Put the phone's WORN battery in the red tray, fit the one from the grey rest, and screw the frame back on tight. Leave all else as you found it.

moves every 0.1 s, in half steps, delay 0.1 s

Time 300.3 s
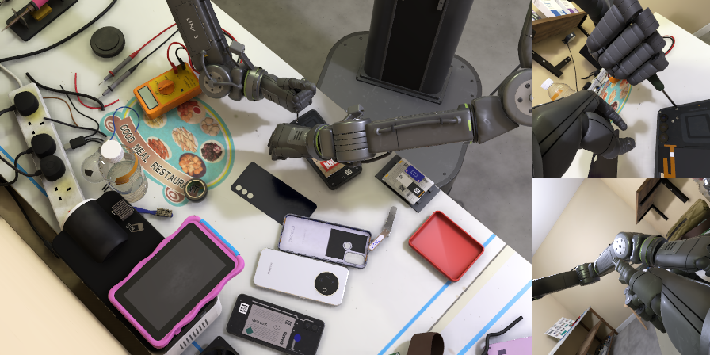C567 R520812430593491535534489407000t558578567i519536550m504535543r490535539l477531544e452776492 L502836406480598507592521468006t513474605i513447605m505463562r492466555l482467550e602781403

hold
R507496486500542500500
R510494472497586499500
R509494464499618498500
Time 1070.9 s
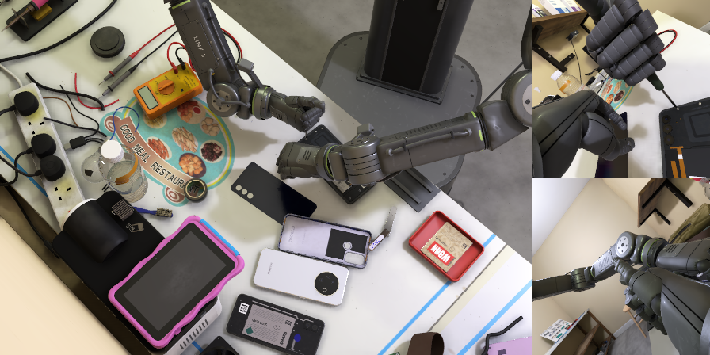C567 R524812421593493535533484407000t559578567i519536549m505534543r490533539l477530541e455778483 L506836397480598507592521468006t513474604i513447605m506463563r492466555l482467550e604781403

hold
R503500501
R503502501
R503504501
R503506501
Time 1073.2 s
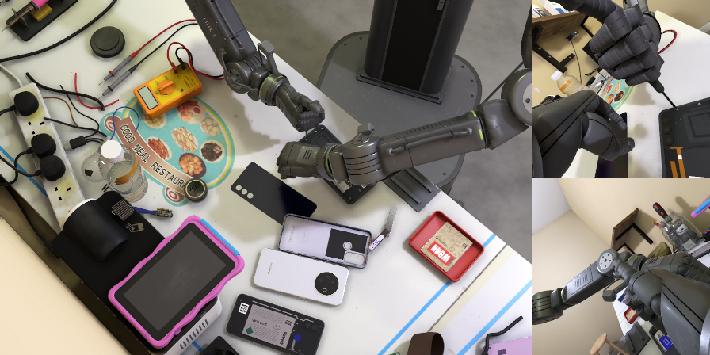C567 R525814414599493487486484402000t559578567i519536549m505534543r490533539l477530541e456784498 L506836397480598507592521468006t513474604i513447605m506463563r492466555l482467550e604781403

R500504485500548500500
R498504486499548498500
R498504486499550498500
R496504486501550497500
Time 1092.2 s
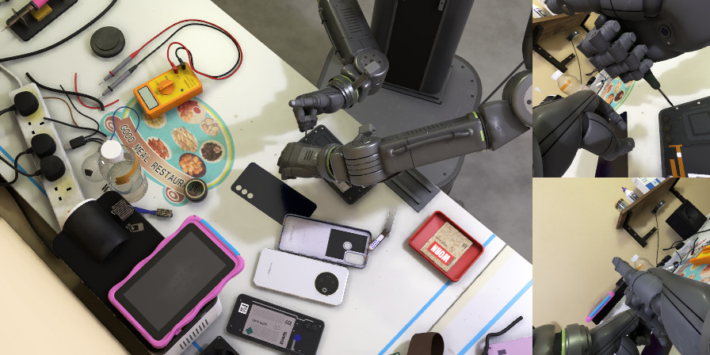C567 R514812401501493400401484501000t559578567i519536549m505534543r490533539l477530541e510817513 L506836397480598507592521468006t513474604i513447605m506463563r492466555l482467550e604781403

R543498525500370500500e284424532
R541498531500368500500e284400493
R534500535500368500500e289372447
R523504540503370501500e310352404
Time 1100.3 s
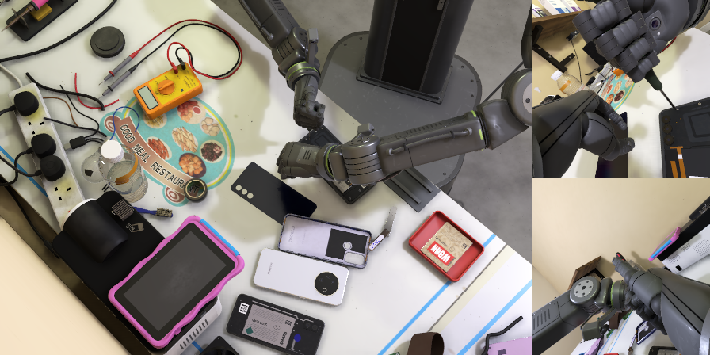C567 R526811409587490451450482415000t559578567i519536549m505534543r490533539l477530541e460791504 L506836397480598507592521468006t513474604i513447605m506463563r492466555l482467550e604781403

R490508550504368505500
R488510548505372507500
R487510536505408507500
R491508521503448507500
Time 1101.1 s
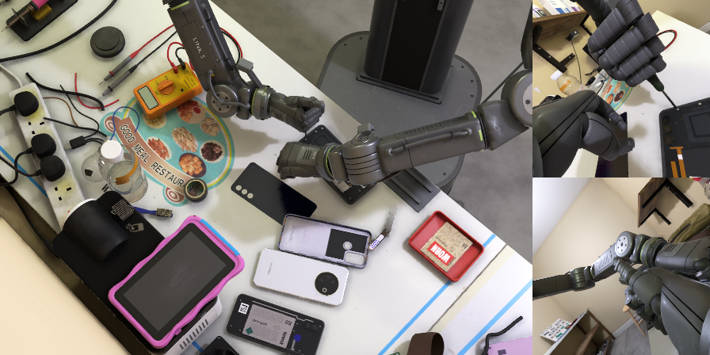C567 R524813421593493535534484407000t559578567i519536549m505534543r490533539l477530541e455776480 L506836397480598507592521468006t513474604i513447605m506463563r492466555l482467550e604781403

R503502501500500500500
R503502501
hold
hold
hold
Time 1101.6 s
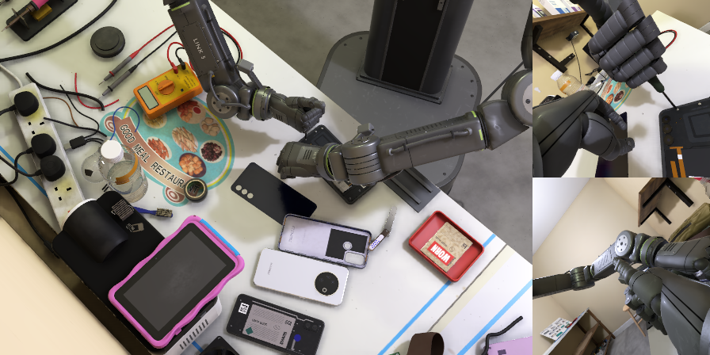C567 R524814421593494535534484407000t559578567i519536549m505534543r490533539l477530541e455777480 L506836397480598507592521468006t513474604i513447605m506463563r492466555l482467550e604781403

R501502502
R501504502
R501506502502502499500
R502506499502510499500
R503506497502520499500
R503506492501530497500
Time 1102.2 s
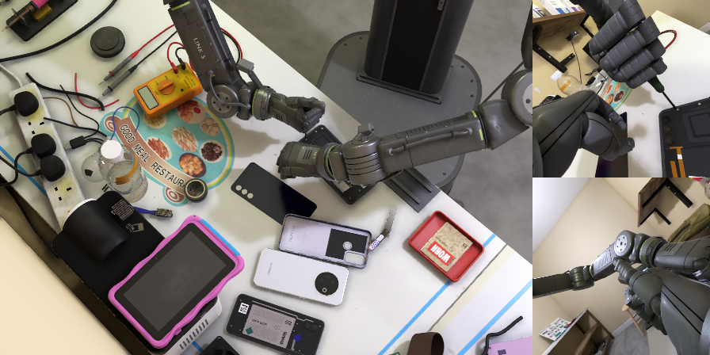C567 R524814420594494532531484406000t559578567i519536549m505534543r490533539l477530541e454777482 L506836397480598507592521468006t513474604i513447605m506463563r492466555l482467550e604781403

R504504490501538497500
R505504487501544497500
R505504485501546497500
R505504485501548497500
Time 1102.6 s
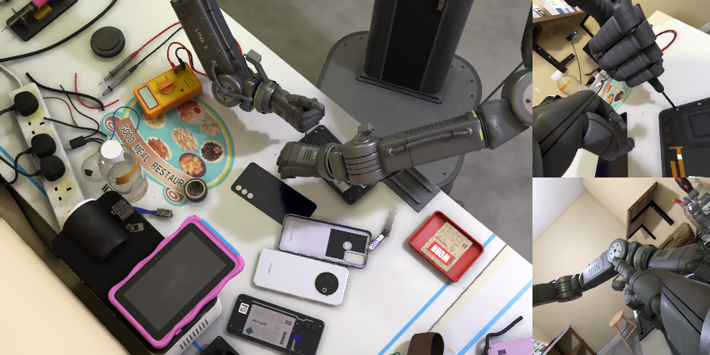C567 R525814418599494511510483402000t559578567i519536549m505534544r490533539l477530541e454779489 L506836397480598507592521468006t513474604i513447605m506463563r492466555l482467550e604781403

R503506486501548497500
R503506486501548497500
R500504485501548497500
R500504485501548497500
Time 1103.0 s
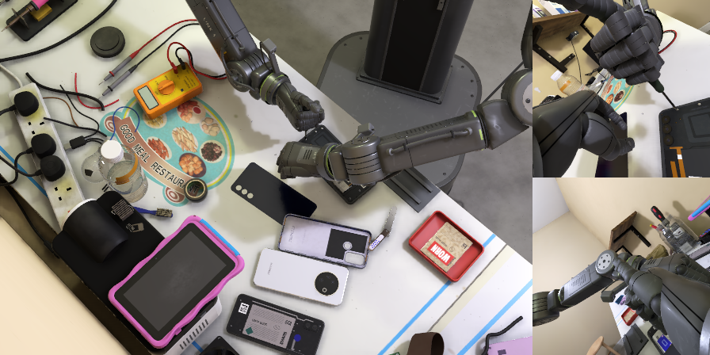C567 R525814414598494484483483403000t559578567i519536549m505534543r490533539l477530541e456784498 L506836397480598507592521468006t513474604i513447605m506463563r492466555l482467550e604781403

R498504486501548497500
R498504486501550497500e541552550
R496504486501552497500e552558552
R496504484501554497500
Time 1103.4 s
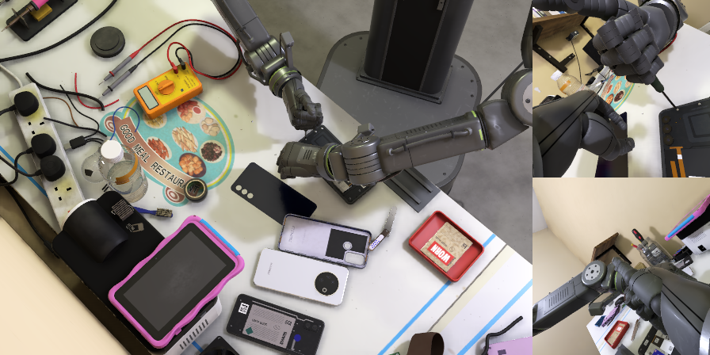C567 R525814410590494457456484412000t559578567i519536549m505534543r490533539l477530541e462792507 L506836397480598507592521468006t513474604i513447605m506463563r492466555l482467550e604781403

R494504485501556497500
R491504484499560498500
R488504486499564498500
R486504486499566498500
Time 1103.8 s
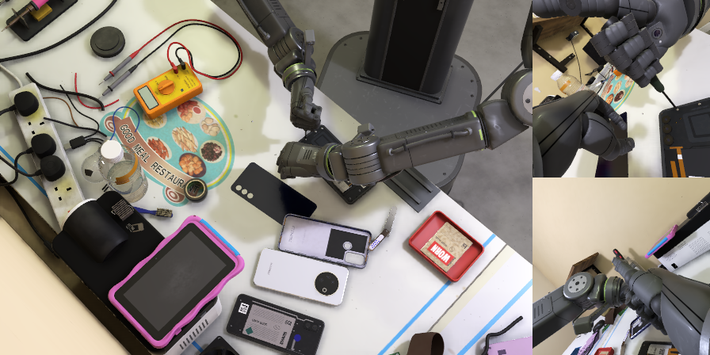C567 R523814406571494430430483431000t559578567i519536549m505534543r490533539l477530541e477804516 L506836397480598507592521468006t513474604i513447605m506463563r492466555l482467550e604781403

R486504486501566497500
R484506487501566497500
R483506490501566497500
R482504493499566498500
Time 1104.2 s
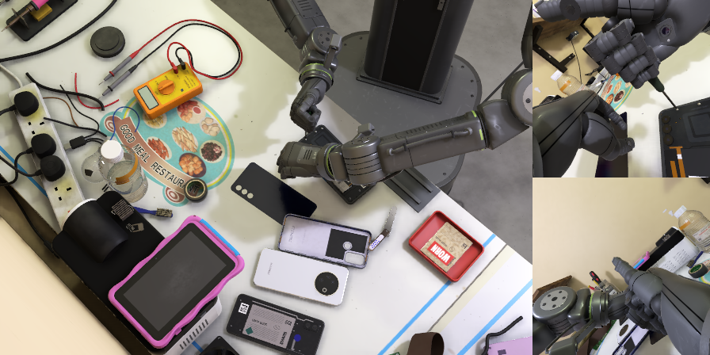C567 R519814403540494408409484462000t559578567i519536549m505534543r490533539l477530541e497813519 L506836397480598507592521468006t513474604i513447605m506463563r492466555l482467550e604781403

R481504495499566498500e603528472
R481504495499566498500e583522454
R480504498499566498500e573516446
R480504500497562499500e580512447
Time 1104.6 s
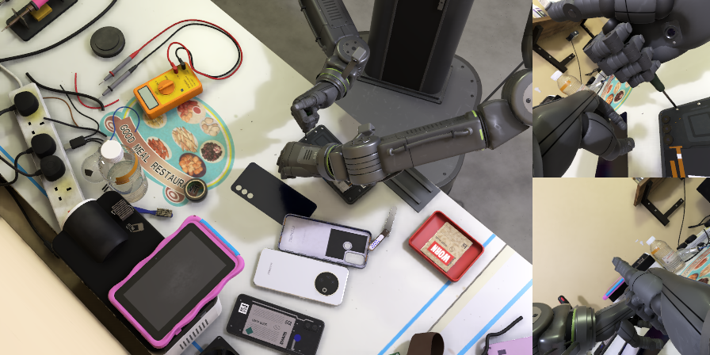C567 R514814401502494400401484499000t559578567i519536549m505534543r490533539l477530541e512818513 L506836397480598507592521468006t513474604i513447605m506463563r492466555l482467550e604781403

R484504503497556499500e584508452
R486504504497548499500
R488504503497538499500
R492500501497524499500
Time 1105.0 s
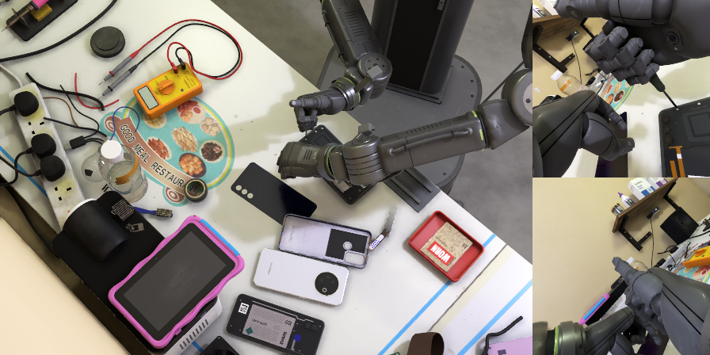C567 R510814401471494404406483529000t559578567i519536549m505534543r490533539l477530541e524819506 L506836397480598507592521468006t513474604i513447605m506463563r492466555l482467550e604781403

R496496502
R498492501
R499488503497502499500
hold
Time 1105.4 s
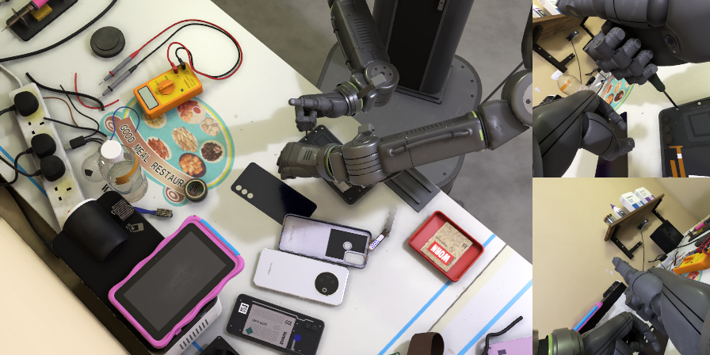C567 R509813401464494407408484536000t559578567i519536549m505534543r490533539l477530541e526818504 L506836397480598507592521468006t513474604i513447605m506463563r492466555l482467550e604781403

hold
R501498502
hold
hold
R513498501500458500500
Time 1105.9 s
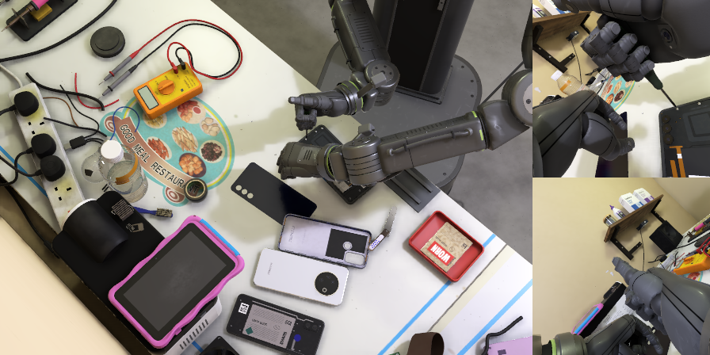C567 R509812401464493407408484537000t559578567i519536549m505534543r490533539l477530541e526818504 L506836397480598507592521468006t513474604i513447605m506463563r492466555l482467550e604781403

R529496501500416500500e373492569
R541496509500384500500e316474579
R544496516500372500500e292450561
R543498525500368500500e284424532
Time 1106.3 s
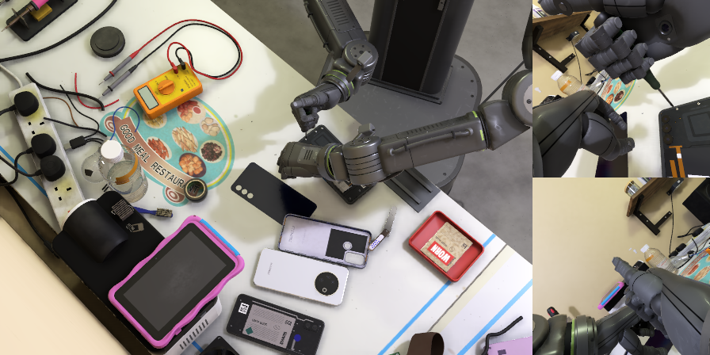C567 R516812401519492402403484482000t559578567i519536549m505534543r490533539l477530541e501815515 L506836397480598507592521468006t513474604i513447605m506463563r492466555l482467550e604781403

R541498531500368500500e284398493
R534500535501368502500e289372447
R523504540503370501500e312352403
R510508544503370503500
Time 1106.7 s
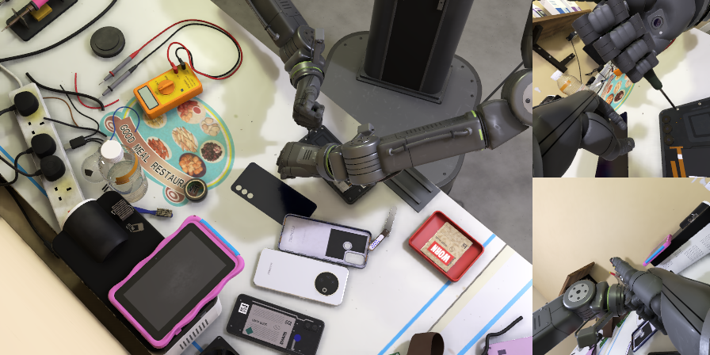C567 R525811408582490443443483420000t559578567i519536549m505534543r490533539l477530541e466797509 L506836397480598507592521468006t513474604i513447605m506463563r492466555l482467550e604781403

R499508548504370505500
R490508550502368506500
R486510549505372507500
R487510536506406508500
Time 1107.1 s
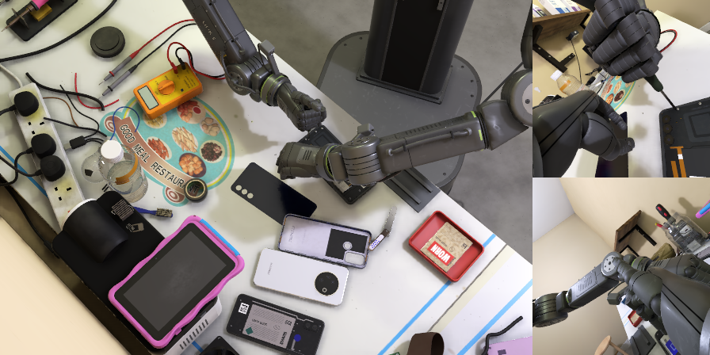C567 R525812418599491513512482402000t559578567i519536549m505534543r490533539l477530541e454778487 L506836397480598507592521468006t513474604i513447605m506463563r492466555l482467550e604781403

hold
R499504509502480504500
R502504506
hold
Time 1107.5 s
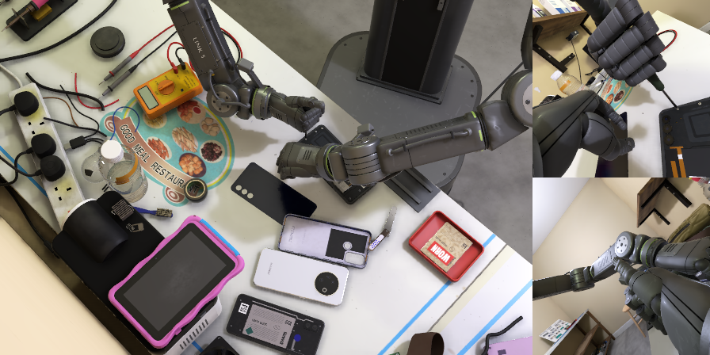C567 R524813421593493535533485407000t559578567i519536549m505534543r490533539l477530541e455776481 L506836397480598507592521468006t513474604i513447605m506463563r492466555l482467550e604781403

R503504501
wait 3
R502498499
R500494500
R500492500
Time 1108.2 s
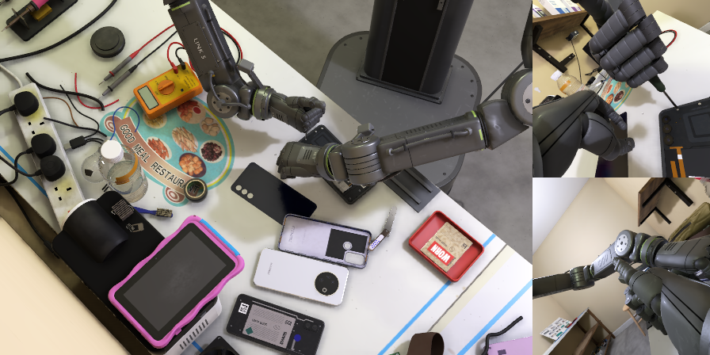C567 R524813421593493535534485407000t559578567i519536549m505534543r490533539l477530541e455776480 L506836397480598507592521468006t513474604i513447605m506463563r492466555l482467550e604781403

R503492501
hold
hold
R503500501
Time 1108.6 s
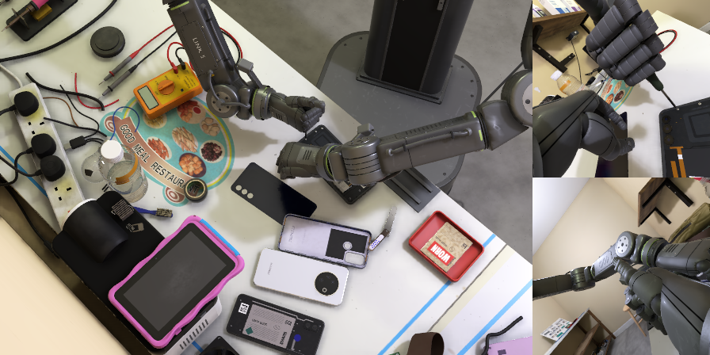C567 R524813421593493535534484407000t559578567i519536549m505534543r490533539l477530541e455776481 L506836397480598507592521468006t513474604i513447605m506463563r492466555l482467550e604781403

hold
R503504501
R503504501
R503504501
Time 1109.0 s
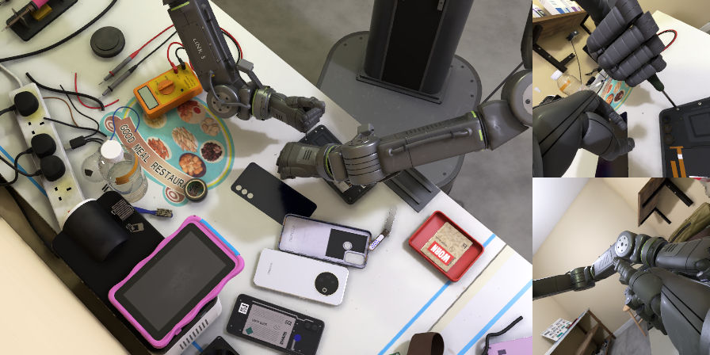C567 R524813421593493535534484407000t559578567i519536549m505534543r490533539l477530541e455776480 L506836397480598507592521468006t513474604i513447605m506463563r492466555l482467550e604781403

hold
R501502502
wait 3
R502502499
R500506500500502500500
R501506497500510500500
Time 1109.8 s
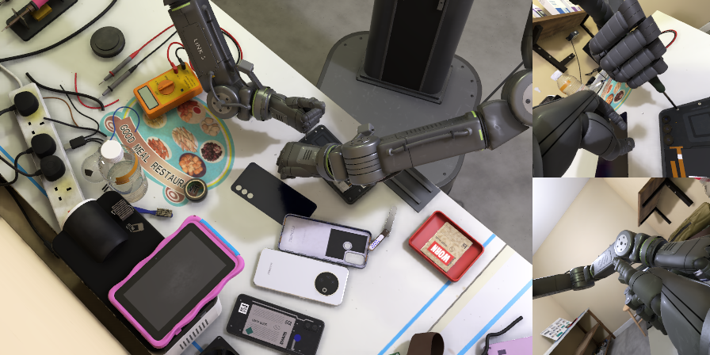C567 R524814421593493535534484407000t559578567i519536549m505534543r490533539l477530541e455777480 L506836397480598507592521468006t513474604i513447605m506463563r492466555l482467550e604781403

R502506495500520500500
R505504491502530499500
R506504489501538497500
R505504487501544497500
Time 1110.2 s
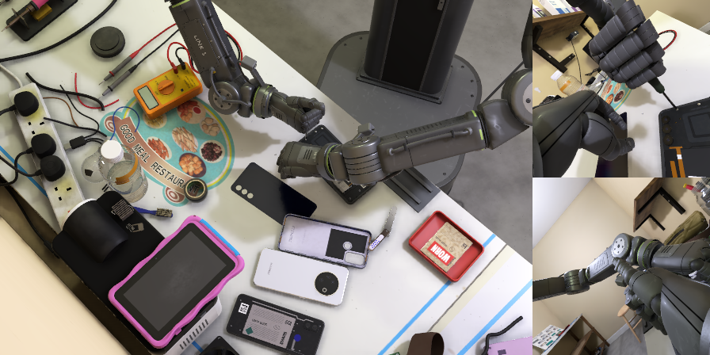C567 R525814419597494524523484404000t559578567i519536549m505534544r490533539l477530541e454778485 L506836397480598507592521468006t513474604i513447605m506463563r492466555l482467550e604781403

R505504485501546497500
R503504486502548499500
R503504486501548497500
R503504486501548497500
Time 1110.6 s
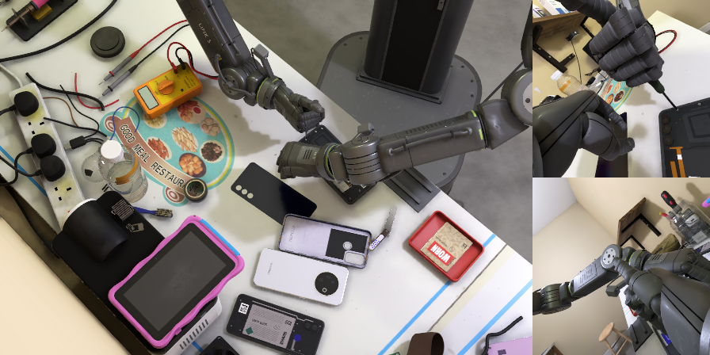C567 R525814415600494497496484401000t559578567i519536549m505534544r490533539l477530541e454781494 L506836397480598507592521468006t513474604i513447605m506463563r492466555l482467550e604781403

R500504485499548498500
R500504485500548500500
R498504486501548497500
R498504486501548497500e541552550
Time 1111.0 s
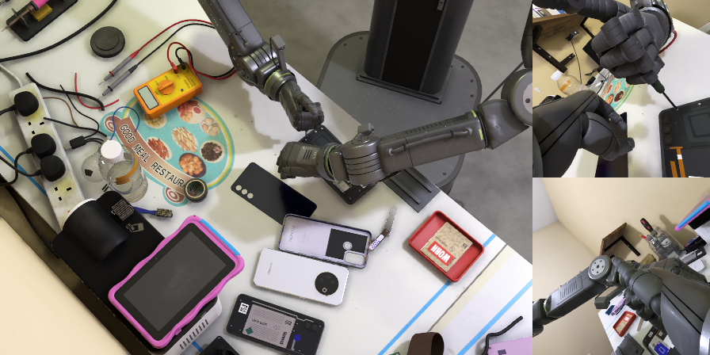C567 R525814412595494469469484406000t559578567i519536549m505534544r490533539l477530541e458788503 L506836397480598507592521468006t513474604i513447605m506463563r492466555l482467550e604781403

R496504486499550498500e551558550
R494504485499554498500e566564555
R494504485499558498500e582572557
R491504484499560498500
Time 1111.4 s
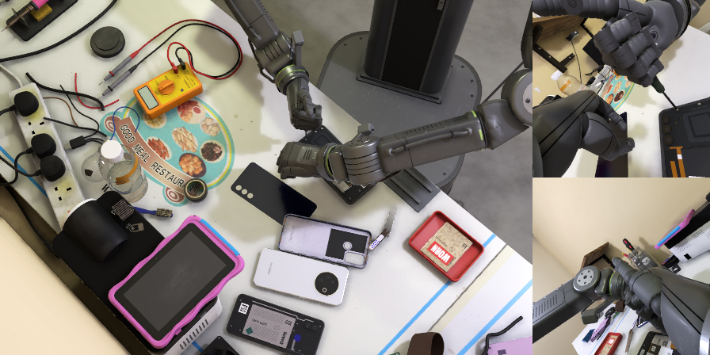C567 R524814408582493443443484420000t559578567i519536549m505534543r490533539l477530541e468798512 L506836397480598507592521468006t513474604i513447605m506463563r492466555l482467550e604781403

R489504485499562498500
R486504486501564497500
R484504487501566497500
R483504490501568497500
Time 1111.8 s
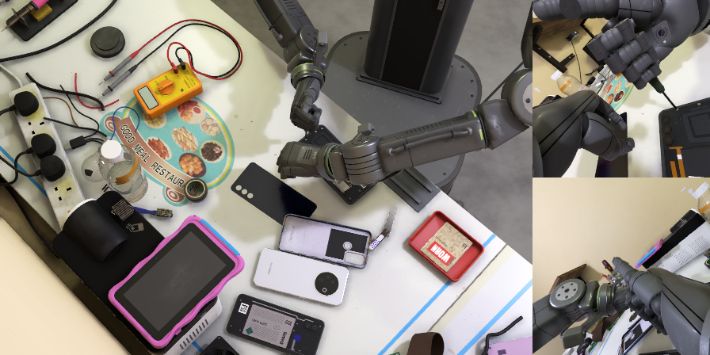C567 R521814404557493418418484445000t559578567i519536549m505534543r490533539l477530541e487809518 L506836397480598507592521468006t513474604i513447605m506463563r492466555l482467550e604781403

R483504490499568498500
R482504493499566498500
R482504494499566498500e605528471
R481504497499566498500e584522458
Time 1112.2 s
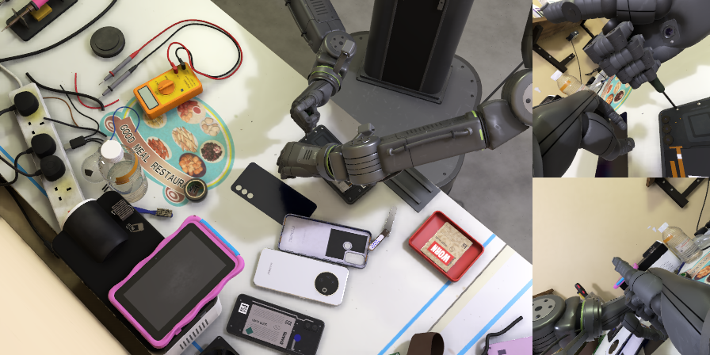C567 R516814402521493402403484480000t559578567i519536549m505534543r490533539l477530541e506816517 L506836397480598507592521468006t513474604i513447605m506463563r492466555l482467550e604781403

R480504498499566498500e573516448
R480504500499562498500e579512450
R483504501499556498500e585506454
R486504504499548498500
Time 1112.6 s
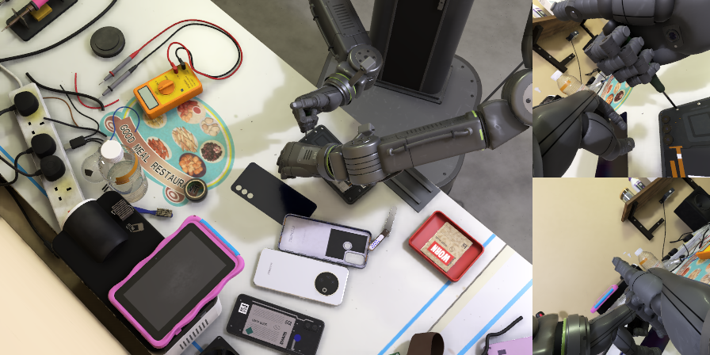C567 R511814401484494401403484517000t559578567i519536549m505534544r490533539l477530541e519818509 L506836397480598507592521468006t513474604i513447605m506463563r492466555l482467550e604781403

R491504504499538498500
R493500503497524499500
R496494502
R498490501
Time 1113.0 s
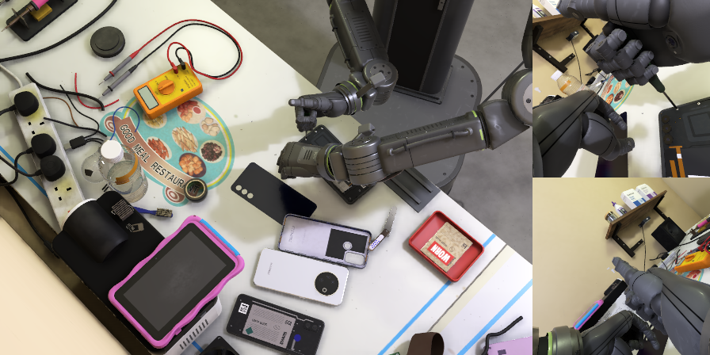C567 R509814401465494407408484536000t559578567i519536549m505534543r490533539l477530541e526818504 L506836397480598507592521468006t513474604i513447605m506463563r492466555l482467550e604781403

R501488502
R501490502
hold
hold
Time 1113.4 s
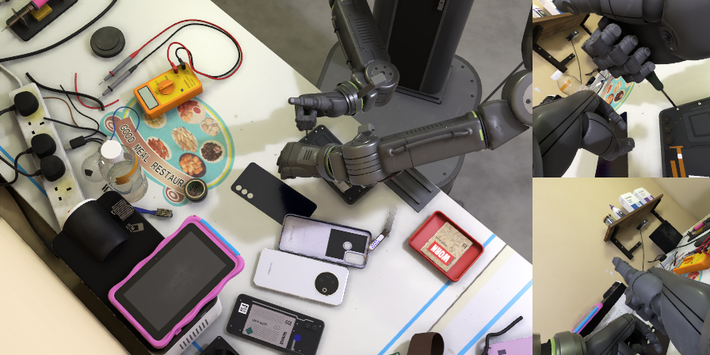C567 R509812401464493407408485537000t559578567i519536549m505534543r490533539l477530541e526818504 L506836397480598507592521468006t513474604i513447605m506463563r492466555l482467550e604781403

hold
R513498501500458500500
R529496501500416500500e373494569
R541496509500384500500e315476580
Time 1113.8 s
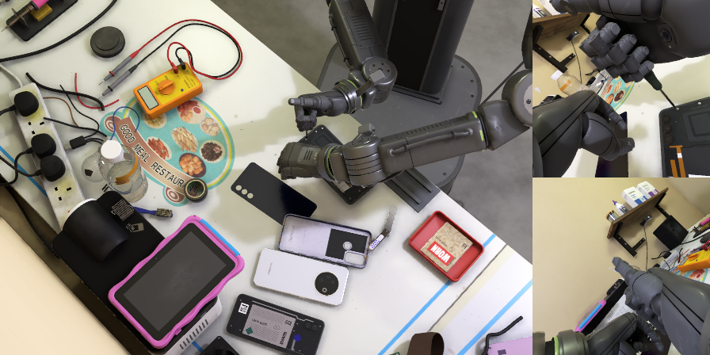C567 R511812401483493402403485518000t559578567i519536549m505534543r490533539l477530541e519818509 L506836397480598507592521468006t513474604i513447605m506463563r492466555l482467550e604781403

R545496518500372500500
R543498525498368501500
R541498531498368501500
R534502535501368502500
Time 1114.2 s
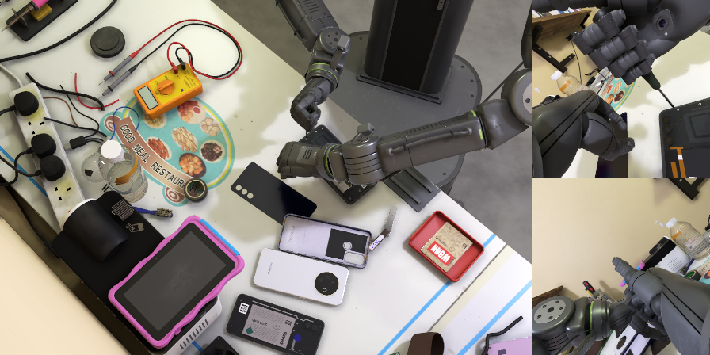C567 R521811404555491417417483447000t559578567i519536549m505534543r490533539l477530541e484808517 L506836397480598507592521468006t513474604i513447605m506463563r492466555l482467550e604781403

R523504540503370503500
R510508544504370505500
R499508548504370505500
R490508550504368505500
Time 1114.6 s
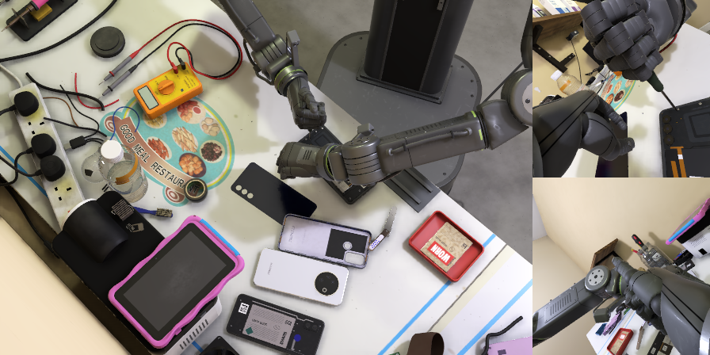C567 R526811412597490477475482405000t559578567i519536549m505534543r490533539l477530541e457785499 L506836397480598507592521468006t513474604i513447605m506463563r492466555l482467550e604781403

R486510549505372507500
R487510536506406508500
hold
R499504509502480504500
